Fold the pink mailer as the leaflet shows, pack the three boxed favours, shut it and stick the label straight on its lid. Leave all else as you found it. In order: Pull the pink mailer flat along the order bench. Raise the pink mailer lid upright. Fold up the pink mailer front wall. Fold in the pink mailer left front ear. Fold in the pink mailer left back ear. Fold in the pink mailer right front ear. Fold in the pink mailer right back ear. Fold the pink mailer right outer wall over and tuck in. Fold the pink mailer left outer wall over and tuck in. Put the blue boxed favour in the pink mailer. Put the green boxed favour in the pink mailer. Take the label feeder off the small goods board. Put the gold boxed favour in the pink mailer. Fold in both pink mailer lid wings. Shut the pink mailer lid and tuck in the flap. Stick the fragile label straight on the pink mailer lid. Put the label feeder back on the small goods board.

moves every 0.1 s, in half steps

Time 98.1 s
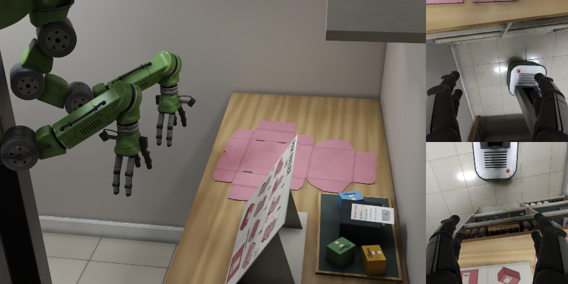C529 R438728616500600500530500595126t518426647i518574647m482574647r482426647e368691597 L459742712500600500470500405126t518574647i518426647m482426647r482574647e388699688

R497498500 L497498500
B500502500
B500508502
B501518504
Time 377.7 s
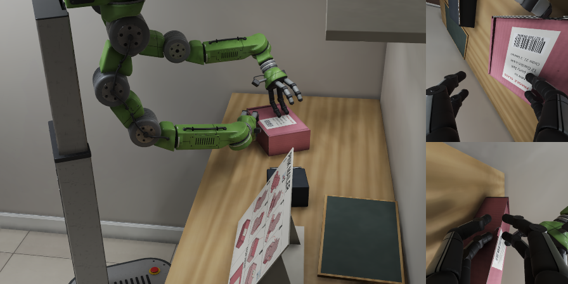C529 R529747733523531593507405530018t518483647i518517646m482516646r482483647e443708656 L562733738539570440472571564105t518558647i518437647m482438646r482562646e462682760

L450506484497506503500t501508499
L450506484498506504500t501509499
L450508484498506504500
R499496499 L452506484497506503500t501508498
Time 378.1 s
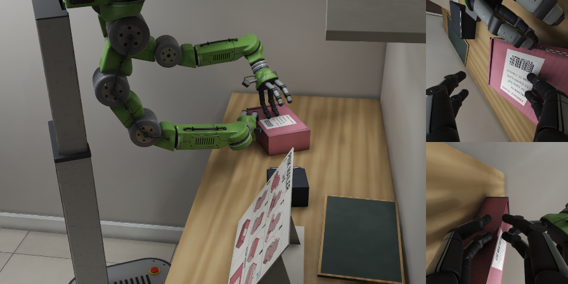C529 R529747733523531593507405530018t518483647i518517646m482516646r482483647e443708656 L552733735536570438473571565107t518561647i518437647m482438646r482562646e454686758

R494486497 L468494492497504503500t501508498
R490472493 L483480502t501508498
R498456483 L493460513
R508446471 L492444524t500497500
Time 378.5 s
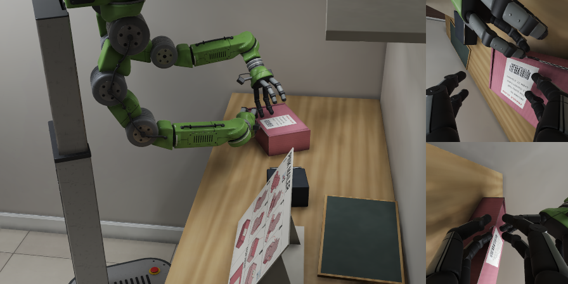C529 R529743731523531592507405530018t518483647i518517646m482516646r482483647e441707655 L548731735534570437473571565115t519568645i518437647m482438646r482562646e451685758

R517448459496498498500 L486436538t499494501
R518458452490494495500 L479434550
R513482444481486488500 L468440568
R503504439471478481500 L461450584
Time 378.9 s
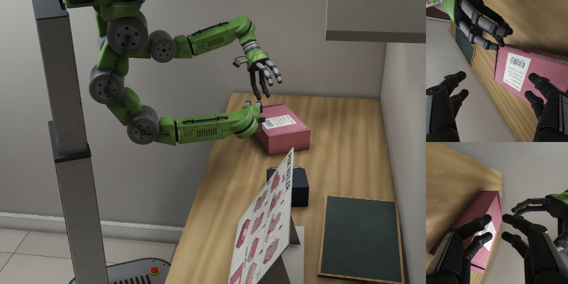C529 R532734721520536591502407537018t518483647i518517646m482516646r482483647e443705655 L544716746534570437473572564110t518563646i518437647m482438646r482562646e450681762

R498516436467476479500 L456454593
R496518435464476479500 L455452595
R495518436464476479500 L455452592
R496516435464474479500 L459456582
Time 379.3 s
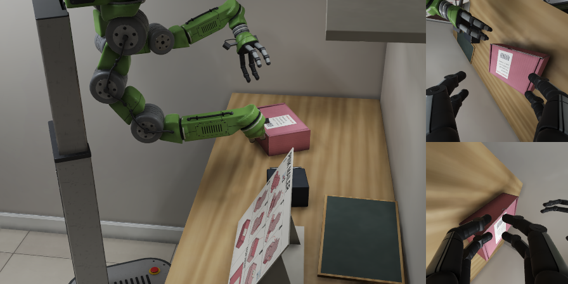C529 R532737709513553584484418555018t518483647i518517646m482516646r482483647e447704655 L537708763534569437473572564110t518563646i518437647m482438646r482562646e447676769

R499512429464474479500 L474472552
R501508422462476480500 L489490521
R503506415462476480500
R504502414464474479500
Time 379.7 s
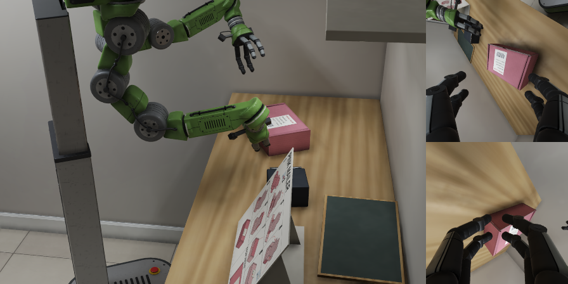C529 R532740693509571570462438569018t518483647i518517646m482516646r482483647e450703654 L533703772534570437473572564110t518563646i518437647m482438646r482562646e446673772

R504500414464474479500
R506500412464476479500 L497498497
R506500412464476479500
R504498414464474479500
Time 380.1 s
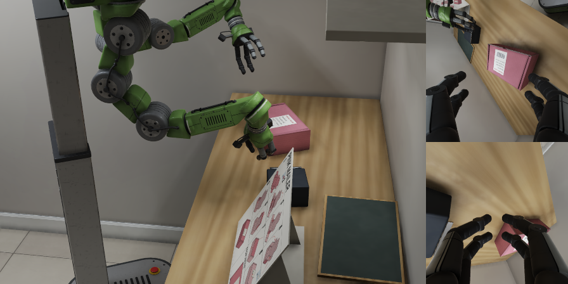C529 R534741672510587549440466573018t518483647i518517646m482516646r482483647e452702653 L533703772534570437473572564110t518563646i518437647m482438646r482562646e446673772

R507488414462474480500
R511476413462476480500
R514468410464476479500
R514468410464474479500
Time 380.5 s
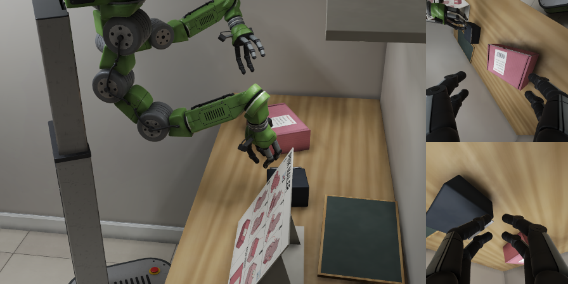C529 R536737653517595528425494566018t518483647i518517646m482516646r482483647e454701651 L533703772534570437473572564110t518563646i518437647m482438646r482562646e446673772

R513468411464474479500
R513470414464476479500
R511472421468480481500
R508478435472482485500
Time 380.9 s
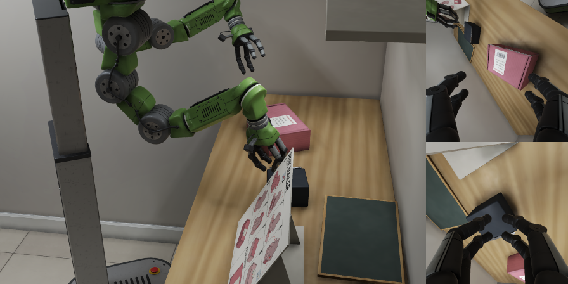C529 R539731635528596508416520551018t518483647i518517646m482516646r482483647e455703650 L533703772534570437473572564110t518563646i518437647m482438646r482562646e446673772

R504486463483490491500
hold
R499498499
hold
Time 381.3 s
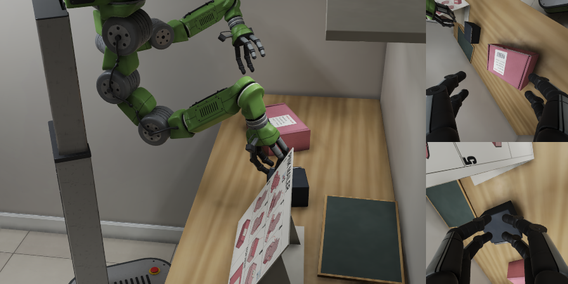C529 R540729630531595503415526545018t518483647i518517646m482516646r482483647e455704649 L533703772534570437473572564110t518563646i518437647m482438646r482562646e446673772

hold
B499498503
B496493514
B492486529
